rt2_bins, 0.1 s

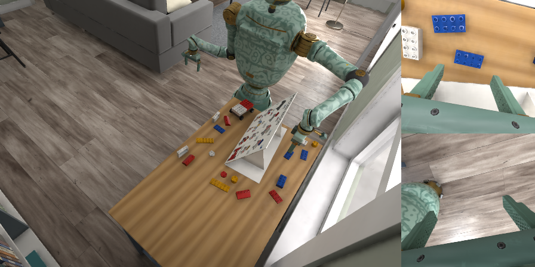R 194 -472 681, 1 0 -100, 5 -100 0, 110. L 460 484 826, -2 -1 -100, 100 3 -2, 77. Base. Camera 1325 555 1741, -50 -39 -78, -67 74 6

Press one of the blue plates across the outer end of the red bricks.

0 128 128 128 128 128 128 0 128 128 123 128 128 128 75 128 128 128
